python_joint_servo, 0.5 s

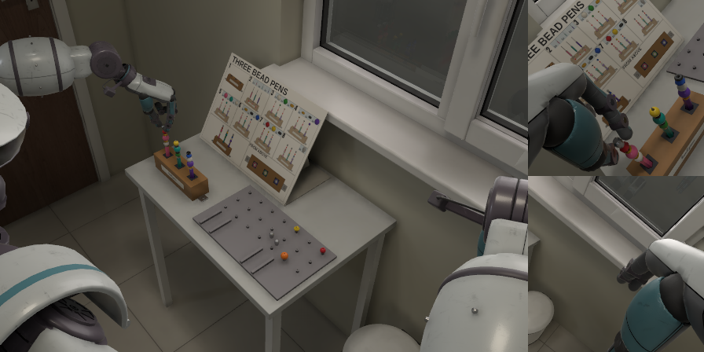R joints 63 103 -20 109 95 -64 16, 594 -582 1175, -1 0 -100, 100 0 -1, 119, tips 21 -14 152, 30 130 154, 6 130 155. L joints 100 69 -79 96 90 -45 -13, 767 390 890, 4 -2 -100, -81 59 -4, 0, tips 8 -47 153, 37 -66 155, 9 -56 87. Torso joints 418. Base. Camera -16 -640 1823, 57 47 -67, 64 -77 0
right.servo_j([1.094, 1.794, -0.354, 1.910, 1.662, -1.123, 0.283])
right.gripper.move(0.119)
right.move_thumb(0.021, -0.014, 0.152)
right.move_index(0.030, 0.130, 0.154)
right.move_middle(0.006, 0.130, 0.155)
left.servo_j([1.739, 1.207, -1.377, 1.681, 1.577, -0.789, -0.226])
left.gripper.move(0.000)
left.move_thumb(0.008, -0.047, 0.153)
left.move_index(0.037, -0.066, 0.155)
left.move_middle(0.009, -0.056, 0.087)
torso.move(0.418)
base.move(0.000, 0.000, 0.000)

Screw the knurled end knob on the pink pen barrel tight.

left.gripper.move(0.002)
left.move_thumb(0.024, -0.044, 0.152)
left.move_index(0.025, -0.068, 0.154)
left.move_middle(0.009, -0.056, 0.086)
